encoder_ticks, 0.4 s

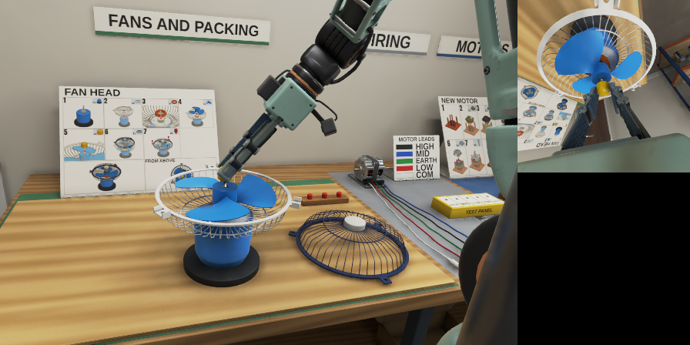R joints -24 18 -20 113 54 58 -115, 462 225 216, 2 61 -79, -100 4 0, 27. Torso joints 330. Base. Camera -163 246 447, 93 -11 -36, -9 -99 7
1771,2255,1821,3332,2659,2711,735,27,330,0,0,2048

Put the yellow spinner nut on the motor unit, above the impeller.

1777,2269,1826,3336,2671,2704,718,0,329,0,0,2048
